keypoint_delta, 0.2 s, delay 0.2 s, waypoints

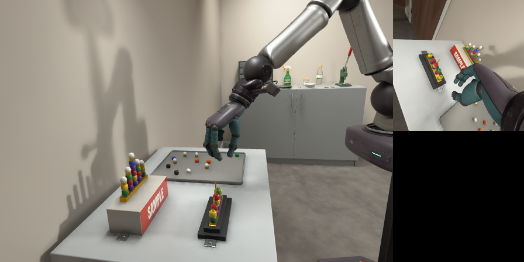R 62 242 653, 1 100 0, -93 1 -38, 19, tips 15 29 124, 24 64 125, 7 64 125, -10 40 66, -22 40 59. Base. Camera 365, -1 26 97, 100 5 0

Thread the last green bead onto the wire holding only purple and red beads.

R530513611494500514502499485t500500500i500502500m500500500r500500500l500500500 B500500500
